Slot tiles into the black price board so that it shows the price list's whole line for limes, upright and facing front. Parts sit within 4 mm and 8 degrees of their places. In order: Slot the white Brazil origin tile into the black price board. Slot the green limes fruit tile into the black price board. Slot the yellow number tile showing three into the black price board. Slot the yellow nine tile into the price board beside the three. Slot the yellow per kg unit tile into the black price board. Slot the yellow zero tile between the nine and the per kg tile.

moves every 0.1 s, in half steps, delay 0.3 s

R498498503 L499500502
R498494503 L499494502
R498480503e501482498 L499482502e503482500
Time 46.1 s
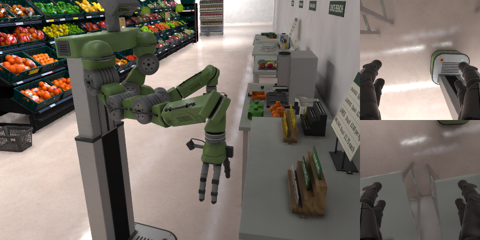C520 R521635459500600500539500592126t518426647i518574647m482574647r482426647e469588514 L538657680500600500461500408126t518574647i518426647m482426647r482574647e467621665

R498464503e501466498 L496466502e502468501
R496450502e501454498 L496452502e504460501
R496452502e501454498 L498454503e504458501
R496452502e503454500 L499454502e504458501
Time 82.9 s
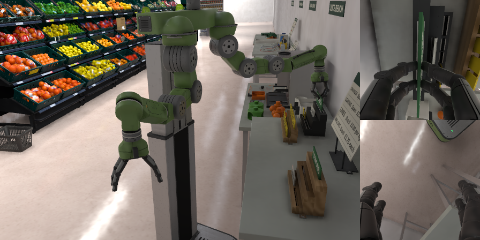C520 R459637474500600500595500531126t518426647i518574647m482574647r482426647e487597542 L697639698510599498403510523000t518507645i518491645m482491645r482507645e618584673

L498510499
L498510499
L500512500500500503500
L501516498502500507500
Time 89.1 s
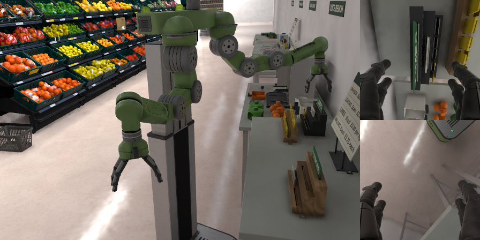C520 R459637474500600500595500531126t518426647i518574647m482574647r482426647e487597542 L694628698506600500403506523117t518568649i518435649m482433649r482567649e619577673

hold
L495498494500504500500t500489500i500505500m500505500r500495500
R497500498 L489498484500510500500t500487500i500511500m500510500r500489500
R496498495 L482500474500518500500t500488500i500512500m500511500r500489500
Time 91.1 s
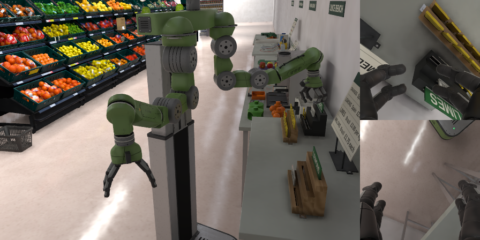C520 R454636464500600500595500531126t518426647i518574647m482574647r482426647e483597532 L672637658508600499459504591044t518531633i518471630m482471631r482529630e595597653

R493502489e496492492 L469516448503536500500t500495494
R493502489e498490493 L469516448500536500500t500500499i500501500m500502500r500499500
R496502492 L469516448500536500500t500498500i500505498m500506498r500495498
R496500495 L471518450503534500500i500499500m500500501r500501500
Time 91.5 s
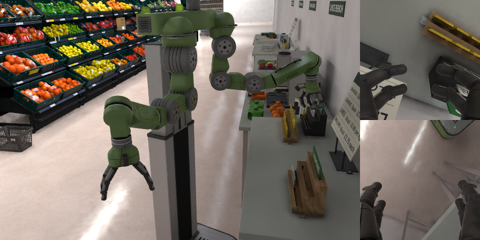C520 R453636461500600500595500531126t518426647i518574647m482574647r482426647e481596529 L665640646508600499484502599043t518531632i518472630m482471631r482528630e588602649

R496498495 L472516451503532500500m500499501
R495500496 L476514459500528500500t500499499m500497501
R497500498 L482512471500522500500
R497500500 L488508483500512500500
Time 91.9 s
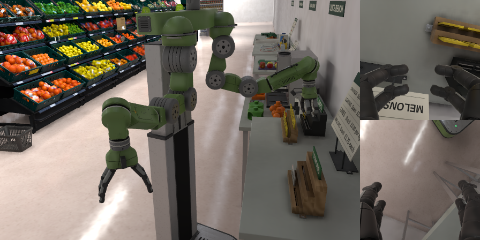C520 R452637459500600500595500531126t518426647i518574647m482574647r482426647e481595527 L658644635509600499511500599039t518529631i518474630m482474630r482526630e581606645

hold
hold
hold
hold
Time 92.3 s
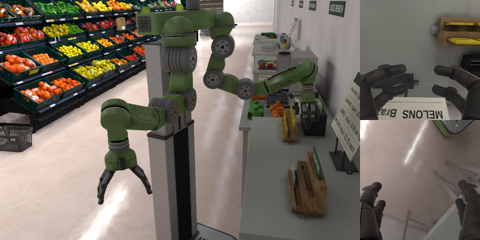C520 R451637458500600500595500531126t518426647i518574647m482574647r482426647e480595526 L655646629509600498524499597041t518529630i518471630m482472631r482528630e578608644

hold
L502500504
L504502505
L502502504500502500500
hold
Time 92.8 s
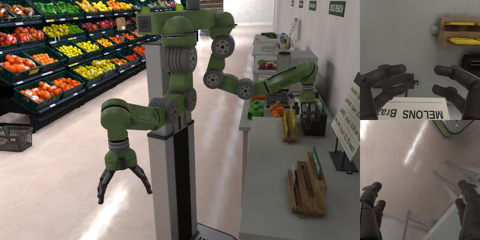C520 R451637458500600500595500531126t518426647i518574647m482574647r482426647e480595526 L655646629508600498524500597041t518529630i518471630m482472631r482529630e578608644

hold
L498498503 B499501500
R499498502 B493507500
B483516501
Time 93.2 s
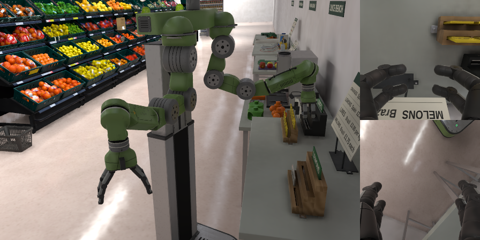C520 R451637458500600500595500531126t518426647i518574647m482574647r482426647e480595526 L656647629508600498525500597041t518529630i518471630m482472631r482529630e578608644

B474526501
B466534502
B460540502
B457543502
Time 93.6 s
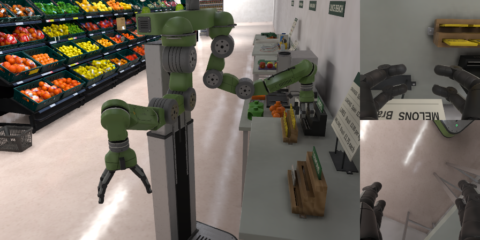C520 R451638462500600501595500531126t518426647i518574647m482574647r482426647e479595531 L654647634508600499525499597041t518529630i518471630m482472631r482529630e577608648

B456543502
B458542502
B462538501
B467532501
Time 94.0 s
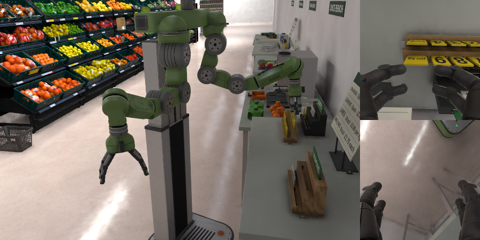C520 R445636489500600500595500531126t518426647i518574647m482574647r482426647e475595554 L648646662509600498524500597041t518529630i518471630m482472631r482529630e572608672

B475525501
B484516501
B493507500
hold
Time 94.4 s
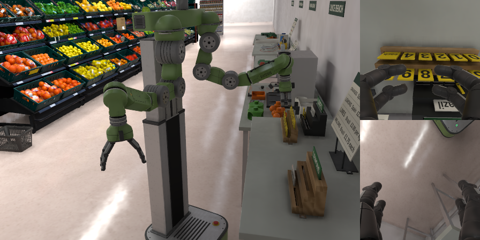C520 R441637510500600500595500532126t518426647i518574647m482574647r482426647e470595576 L643647684508600498524500597041t518529630i518471630m482472631r482529630e566608695

hold
hold
hold
hold
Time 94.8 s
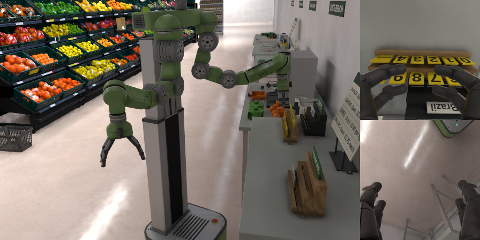C520 R440637514500600500595500532126t518426647i518574647m482574647r482426647e468595582 L642646688509600498524500597041t518529630i518471630m482472631r482529630e565608701

hold
L499500504
hold
hold
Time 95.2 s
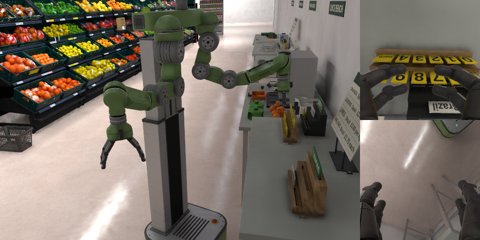C520 R440637513500600500595500532126t518426647i518574647m482574647r482426647e468595582 L642647687508600498524500597041t518529630i518471630m482472631r482529630e565608701

L498516499
L498536499
L496558499
L496568499
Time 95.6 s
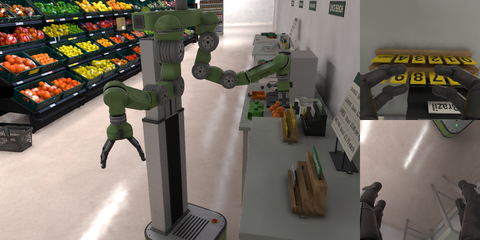C520 R440637514500600500595500532126t518426647i518574647m482574647r482426647e468595582 L642647687509600498524500597041t518529630i518471630m482472631r482529630e565608701

L498562499
L504544498
L503522500
L499506502
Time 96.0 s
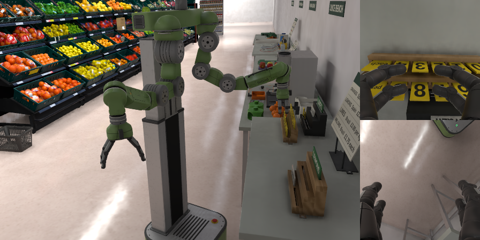C520 R440637514500600500595500532126t518426647i518574647m482574647r482426647e468595582 L642660686508600498524500597041t518529630i518471630m482472631r482529630e563614701

hold
hold
hold
hold
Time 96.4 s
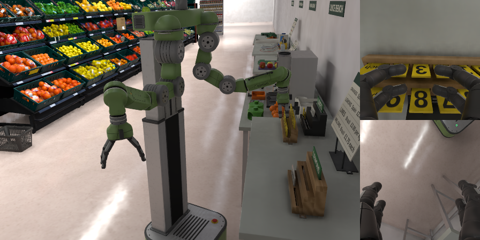C520 R440637513500600500595500532126t518426647i518574647m482574647r482426647e468595582 L642664686508600498524500597041t518529630i518471630m482472631r482529630e563616701

L500512503
L499524504
L499526504
L499522504
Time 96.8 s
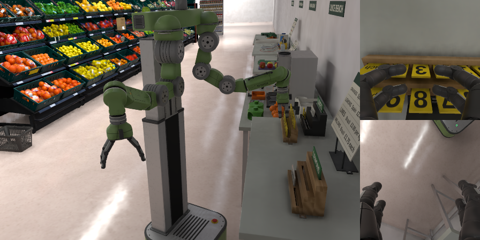C520 R440637514500600500595500532126t518426647i518574647m482574647r482426647e468595582 L642664686509600498524500597041t518529630i518471630m482472631r482529630e563616701

L498516503
L499510502
L499506502
hold
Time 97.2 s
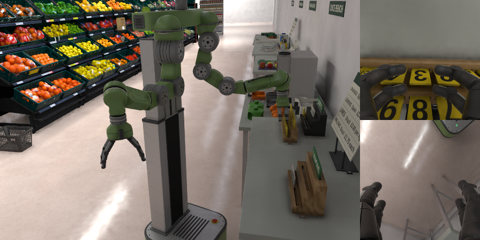C520 R440637514500600500595500532126t518426647i518574647m482574647r482426647e468595582 L642670686508600498524500597041t518529630i518471630m482472631r482529630e562618701

hold
hold
Lt500496500i500502500m500502500r500497500
L499504502t500495500i500505500m500504500r500495500
L499506502
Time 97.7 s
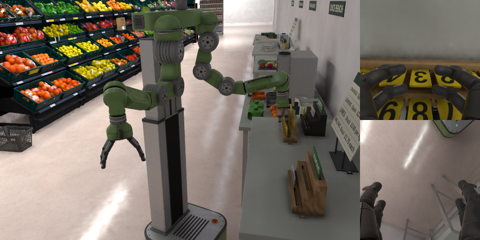C520 R440637514500600500595500532126t518426647i518574647m482574647r482426647e468595582 L642671686509600498524500597041t518529630i518471630m482472630r482529630e562618701

Lt500499500i500501500m500501501r500499500
Lt500498499i500503499m500503500r500496499
L498502503
L498500503t500498499i500504498m500504499r500495498
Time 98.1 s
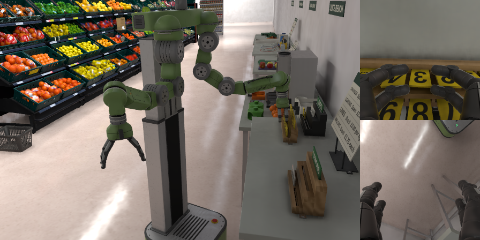C520 R440637514500600500595500532126t518426647i518574647m482574647r482426647e468595582 L642671686509600498524500597033t518524630i518475630m482476629r482526630e562618701

L500496503t500498499i500503499r500494498
L500486503i500503499m500505499r500493498
L499476502t500498499i500503499m500506498r500492497
L499464502t500502502i500497502m500501501r500498500
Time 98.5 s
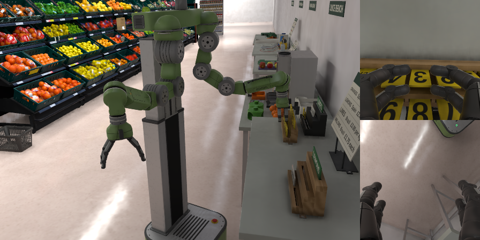C520 R440637514500600500595500532126t518426647i518574647m482574647r482426647e468595582 L642671686509600498524500597028t518522629i518478629m482476629r482525630e562618701

L496454505
L487450507
L479444511m500502500r500498500
L477430523
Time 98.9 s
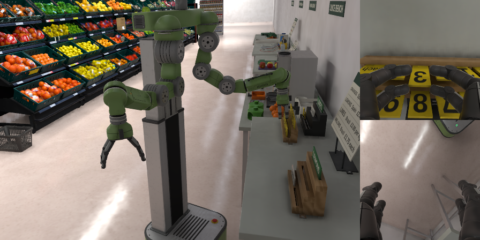C520 R440637514500600500595500532126t518426647i518574647m482574647r482426647e468595582 L642665686509600498524500597027t518522630i518479629m482475631r482524630e562617701

L485416536r500498500
L508416549m500503499
L533426561
L558446565
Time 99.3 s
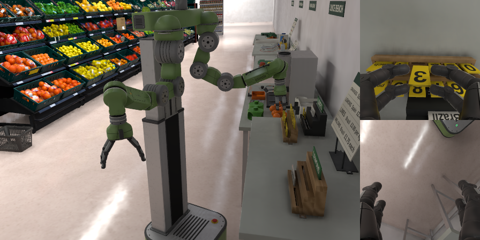C520 R440637514500600500595500532126t518426647i518574647m482574647r482426647e468595582 L638651689509600498524500597031t518523631i518477630m482475631r482524631e560612702

L574466568r500497499
L584484565
L586498562m500503498
L587512557
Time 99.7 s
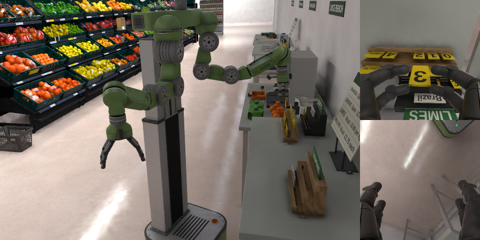C520 R440637514500600500595500532126t518426647i518574647m482574647r482426647e468595582 L647637702508600498524500597031t518523631i518477630m482476631r482524631e568603704

L586522552m500504498
L581536545
L571544535r500496498
L551546522
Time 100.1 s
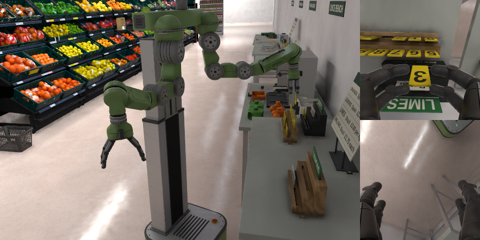C520 R441637514500600500595500532126t518426647i518574647m482574647r482426647e468595582 L666638714507600498524501597031t518523631i518476630m482476631r482524631e586598709

L529538508
L512522501
L502506501m500505498
L497500500r500495498
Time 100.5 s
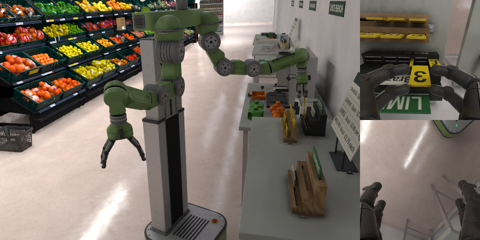C520 R441637514500600500595500532126t518426647i518574647m482574647r482426647e468595582 L680647720507600498524501597031t518523631i518476630m482476631r482524631e599595713

hold
hold
Lr500495497
L500500500
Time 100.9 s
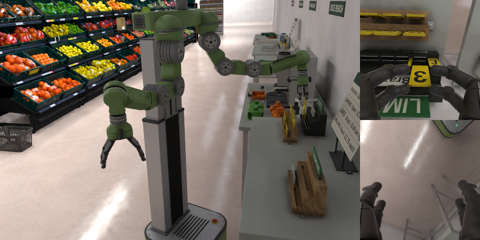C520 R440637514500600500595500532126t518426647i518574647m482574647r482426647e468595582 L681648720508600498524500597031t518523631i518476630m482476631r482524631e600596713

L498500499m500506498
Lr500494498
Lr500494498
hold
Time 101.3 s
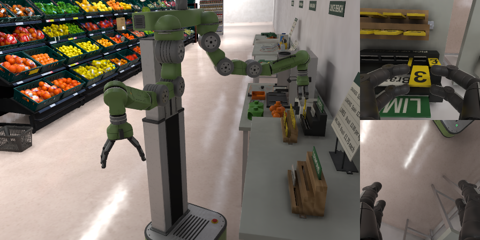C520 R441637514500600500595500532126t518426647i518574647m482574647r482426647e468595582 L681648720508600498524500597031t518523631i518476630m482476631r482525631e600596713

hold
L500524503496500499500
L505546504493500499500m500507497
L503550502494500501500r500493497
L500544503
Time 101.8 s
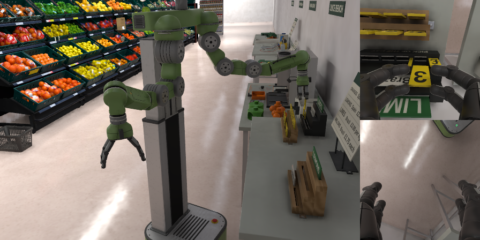C520 R440637514500600500595500532126t518426647i518574647m482574647r482426647e468595582 L681649720509600498524500597031t518523631i518476630m482476631r482525631e600596713

L499534502
L499524502r500493498
L497516500r500492498
L496514502
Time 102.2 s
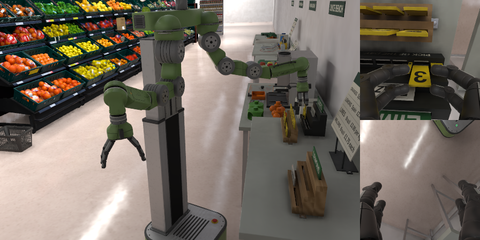C520 R441637514500600500595500532126t518426647i518574647m482574647r482426647e468595582 L682660720508600494524504597031t518523631i518476630m482476631r482525630e600599714

L497516500m500508497
L497518500r500492497
L499510502
hold
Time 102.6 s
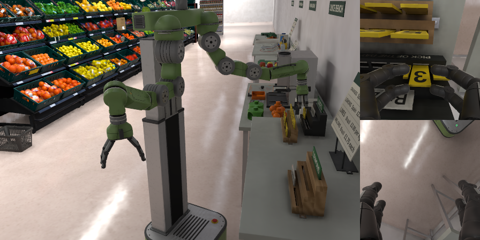C520 R440637514500600500595500532126t518426647i518574647m482574647r482426647e468595582 L682664720508600495524503597031t518523631i518476630m482476631r482524631e600600714

hold
L497498500r500491497
Lm500509496
hold
L497498500
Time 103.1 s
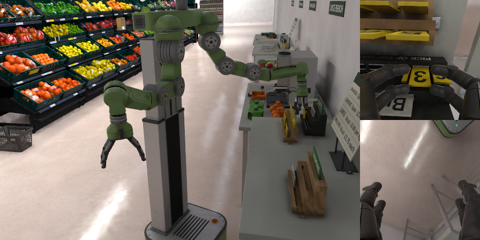C520 R440637514500600500595500532126t518426647i518574647m482574647r482426647e468595582 L682666720508600495524503597031t518523631i518476630m482476631r482524631e600601714

Lr500491496
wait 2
L497500500t500506500i500494500m500503496r500497497
L497504500t500509501i500491502m500499498r500502499
L499504502m500497499r500503500
L499502502t500505501m500493502r500507502
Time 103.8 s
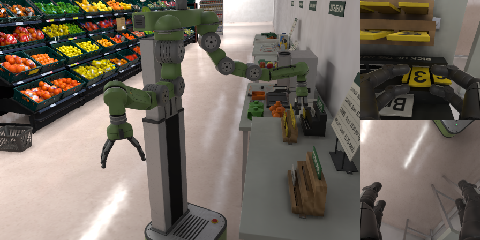C520 R440637514500600500595500532126t518426647i518574647m482574647r482426647e468595582 L682666720508600495524503597031t518523631i518476630m482475631r482524631e600601714

L499502502m500492503r500507502
Li500499500r500506502
L499500502
hold
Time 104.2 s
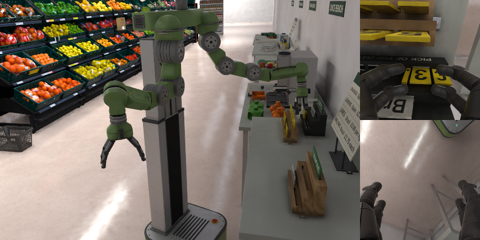C520 R440637514500600500595500532126t518426647i518574647m482574647r482426647e468595582 L682667720508600495524503597048t518532632i518468632m482472630r482528631e600601714

Lm500499500
Lr500502500
hold
Lr500502500
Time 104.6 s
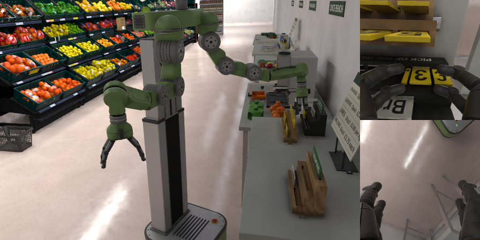C520 R440637514500600500595500532126t518426647i518574647m482574647r482426647e468595582 L682667720508600495524503597050t518533632i518467632m482468632r482532632e600601714

L499502502r500502501
hold
hold
L498502503
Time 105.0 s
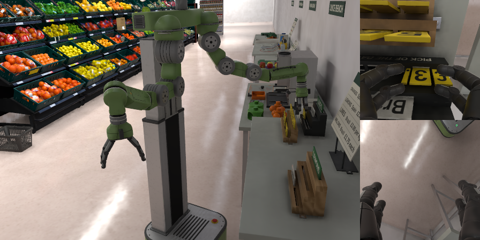C520 R440637514500600500595500532126t518426647i518574647m482574647r482426647e468595582 L682667720508600495524503597050t518533632i518467632m482467632r482533631e600601714

hold
hold
hold
L499484502t500495498i500504498m500504498r500497499
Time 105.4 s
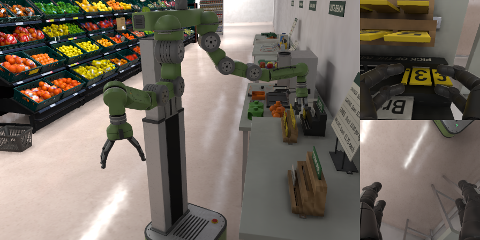C520 R440637514500600500595500532126t518426647i518574647m482574647r482426647e468595582 L682667720508600495524503597050t518533632i518467632m482467632r482533631e600601714

L497466500t500497499i500503499m500504499
L490454490t500496498i500507498m500507498r500492497
L478454476t500493497i500512496m500513496r500487496
L466458453500500500500t500499500i500501500m500501500r500499500
L453464433m500497501
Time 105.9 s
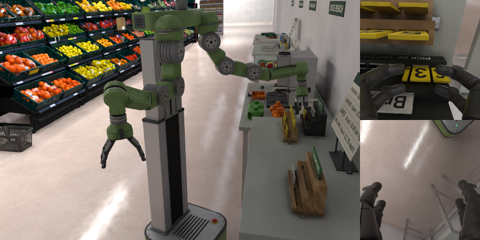C520 R440637514500600500595500532126t518426647i518574647m482574647r482426647e468595582 L682665720508600495524503597046t518531631i518469631m482469631r482532631e600601714

L445472424502500501500
L443478420502500501500
L444484419
L443490420
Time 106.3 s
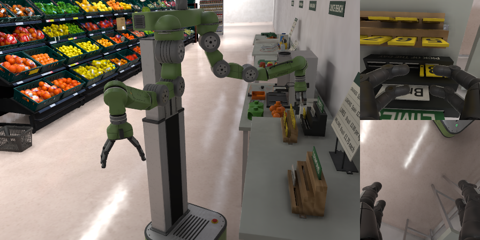C520 R440637514500600500595500532126t518426647i518574647m482574647r482426647e468595582 L675655710509599495524503597037t518527630i518474630m482475630r482526630e593603709

L443494420500500503500
L446496420502500501500
L447498421e464510475
L451502429e470512477
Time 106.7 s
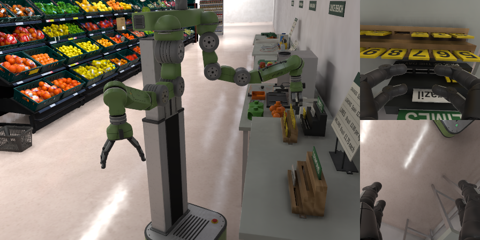C520 R440637514500600500595500532126t518426647i518574647m482574647r482426647e468595582 L664651695509599496523501597040t518529631i518472631m482472630r482528630e582606702

L463508446500500503500
L477510464
L489508484
hold
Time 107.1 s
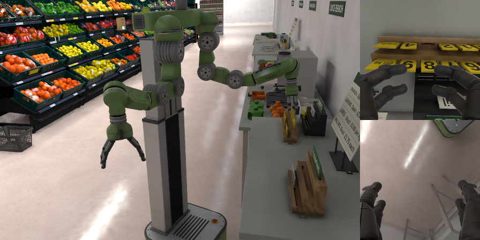C520 R440637514500600500595500532126t518426647i518574647m482574647r482426647e468595582 L651651676509600498523500597040t518529631i518472631m482472630r482528630e573608697

hold
hold
L499512502
L500524500
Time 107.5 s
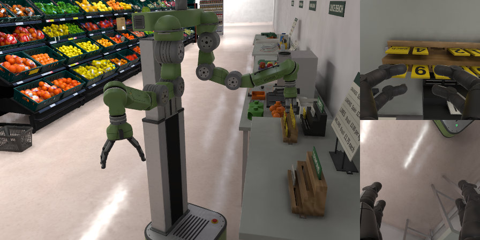C520 R440637513500600500595500532126t518426647i518574647m482574647r482426647e468595582 L648652671508600498523500597040t518529631i518472631m482472630r482528630e571609695

L500524503
L500520503
L500516503
L500512503
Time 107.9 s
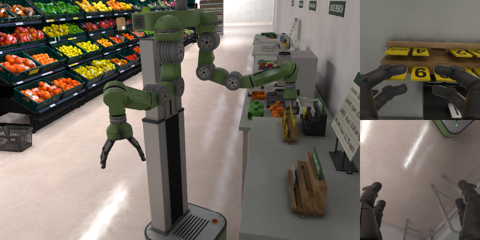C520 R440637514500600500595500532126t518426647i518574647m482574647r482426647e468595582 L648655671508600498523500597040t518529631i518472631m482472630r482528630e571610695

hold
L498502503
hold
Lm500499501
